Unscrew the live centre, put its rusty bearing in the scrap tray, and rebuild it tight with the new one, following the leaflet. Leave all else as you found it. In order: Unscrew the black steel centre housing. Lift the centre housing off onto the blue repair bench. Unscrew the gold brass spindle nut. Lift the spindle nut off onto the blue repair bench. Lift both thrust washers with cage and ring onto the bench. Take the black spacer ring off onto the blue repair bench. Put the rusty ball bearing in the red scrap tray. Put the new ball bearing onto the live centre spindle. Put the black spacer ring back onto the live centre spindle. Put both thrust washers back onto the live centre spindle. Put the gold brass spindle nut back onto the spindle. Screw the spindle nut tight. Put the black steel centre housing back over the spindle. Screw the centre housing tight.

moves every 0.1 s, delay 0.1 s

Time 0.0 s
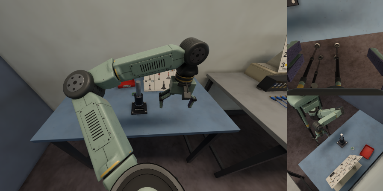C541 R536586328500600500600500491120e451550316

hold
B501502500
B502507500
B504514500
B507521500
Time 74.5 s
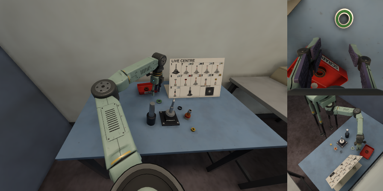C541 R523617391499600501442501418056e460566327

R515513475499495499500
R509510485
R504506494
hold
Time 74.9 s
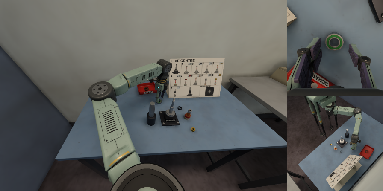C541 R528622382500600501447501415056e457568326

hold
hold
R501506501
R502511501
R502513501
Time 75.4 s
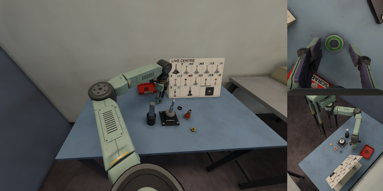C541 R529623382500600500447500415056e457568326

R501511500
R500506500
hold
hold
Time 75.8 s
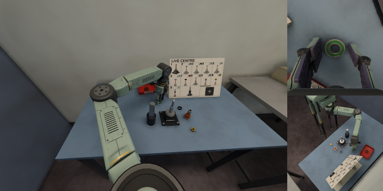C541 R529627382500600500447500415056e458570326

R500500500500499500460
R500500500500499500460
R500500500500500500460
R500500500500500500460
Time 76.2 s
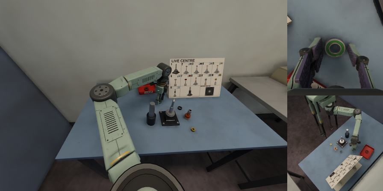C541 R529627382500600500448500415047e458570326

R500500500500500500460
R500500500500500500490
R500500500500500500490
R500500500500500500490
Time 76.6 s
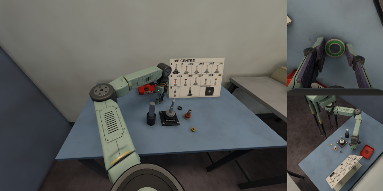C541 R529627382500600500447500415040e458570326

hold
hold
hold
hold
R500493500
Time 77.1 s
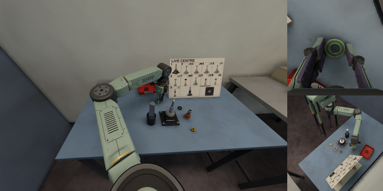C541 R529627382500600500447500415040e458570326

R500483500
R501468498
R502457494
R503451488
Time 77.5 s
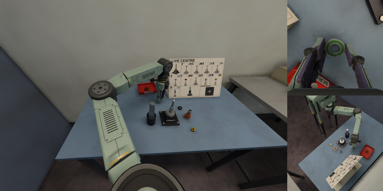C541 R529618381500600501447501415040e458567326

R505450482
R507452475499500500500
R509456469
R511460464e500481493
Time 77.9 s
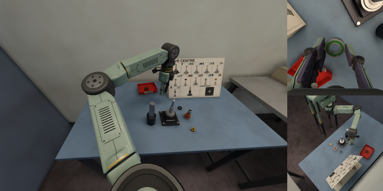C541 R532597372500600501447501415040e458556323

R512462461
R512463460
R512466460
R512477461
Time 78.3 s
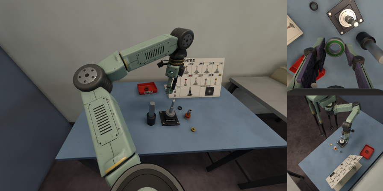C541 R537581356500600501447501415040e458547319

R511493466
R507507477
R503516491
R501513499
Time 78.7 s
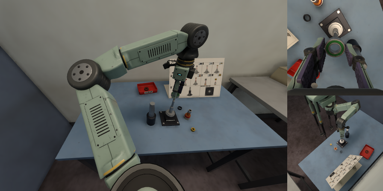C541 R540579344500600501447500415040e458542317

R500505500
hold
hold
R500505501
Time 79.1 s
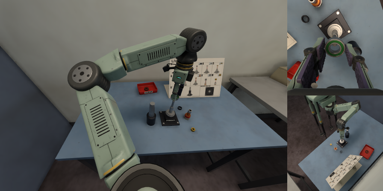C541 R540581344500600500447500415040e457543317

R500512501
R500520500e496513504
R500526500
R500529500
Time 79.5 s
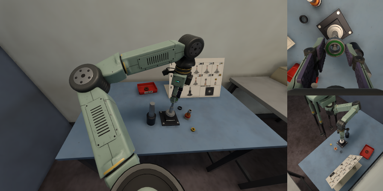C541 R540587344500600500447500415040e456546318

R500529500
R500530500
R500530500
R500527500
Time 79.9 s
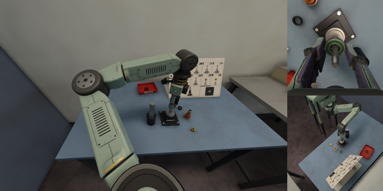C541 R540600344500600500447500415040e454552319

R500524500
R500517500
R500511500
R500505500
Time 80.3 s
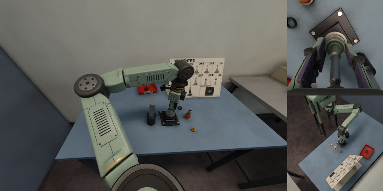C541 R540609344500600500447500415040e453556320

R500502500500500500516
hold
hold
hold
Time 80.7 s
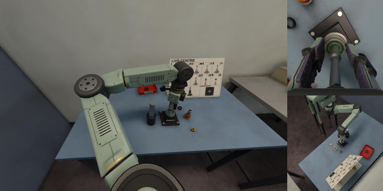C541 R540610344500600500447500415049e453556320

hold
hold
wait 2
R500491500
R500480500
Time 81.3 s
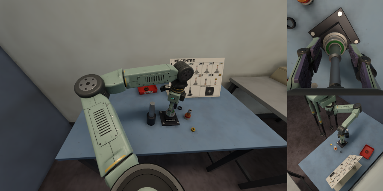C541 R540610344500600500447500415056e453556320

R499464500e503486497
R500452500e506481496
R502446501e510477496
R505447504500500500496e514477498
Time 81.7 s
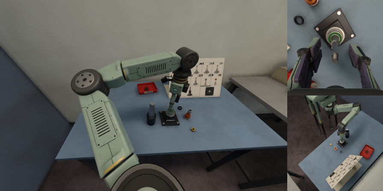C541 R540597344500600500448500415056e454551319

R516462514
R528481524500500501493
R534506530
R535523531500500500497
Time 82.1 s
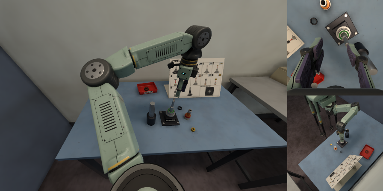C541 R549580351500600500447500415048e464543321

R531536528
R527544525
R522550519
R516553514
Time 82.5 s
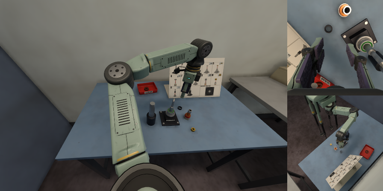C541 R561595362500600499448499415046e478548328

R509554508e502527509
R504555503e498530508
R501544501
R500529500
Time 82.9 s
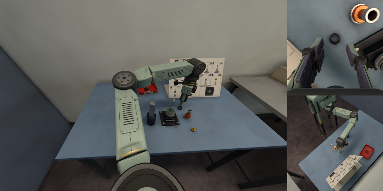C541 R565617365500600499447499415046e480559333

R500514500
hold
hold
hold
R500506500
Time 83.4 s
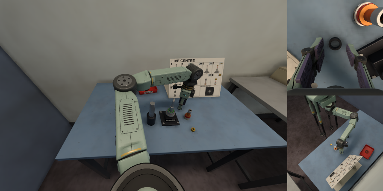C541 R565623365500600500448500415046e480563333

R500512500
R499513499
R500511500
R500506500
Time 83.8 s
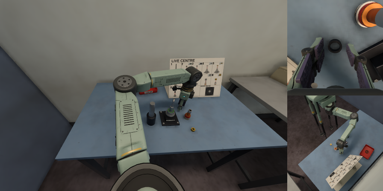C541 R564626365500600500447500415046e479565334

hold
R500500500
R500500500500500500460
R500501500500500500460
R500501500500500500460
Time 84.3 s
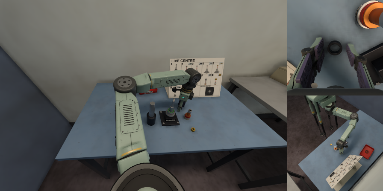C541 R565628365500600500447500415046e479566334

R500500500500500500460
hold
hold
hold
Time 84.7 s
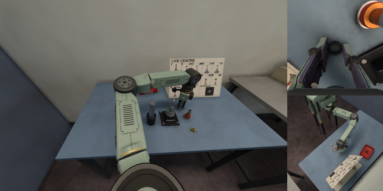C541 R565628365500600500447500415029e479566334

hold
hold
hold
hold
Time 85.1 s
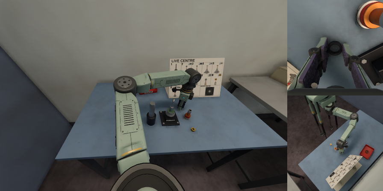C541 R565628365500600500447500415028e479566334

hold
R500493500
R500484500
R499470500
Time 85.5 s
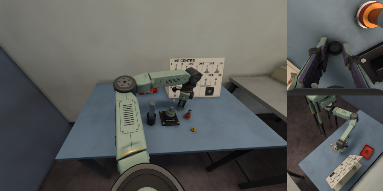C541 R565626365500600500447500415028e479565334

R498459499
R495451496
R492449493
R488449489
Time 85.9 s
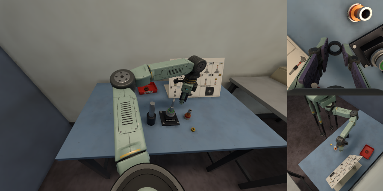C541 R563608364501600500447500415028e479557332

R484453485
R479456482e483481487
R475458479e480483486
R473462476e477484484
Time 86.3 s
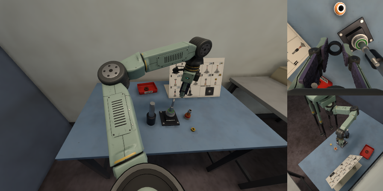C541 R555588357501600501447501415028e473547327

R471468474
R471481474
R473497477
R483511486
